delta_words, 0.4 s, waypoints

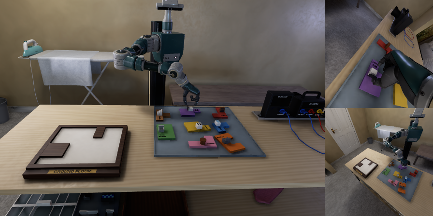R 183 469 995, 0 100 0, 100 0 7, 25, tips 15 19 125, 15 75 125, 6 43 74, -10 41 66, -21 39 60. Base. Camera 531, 2 45 89, 100 -4 0

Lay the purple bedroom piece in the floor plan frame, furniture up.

R left 1 down 24 close 9t500506500i500495500m500500500r500500500l500500500
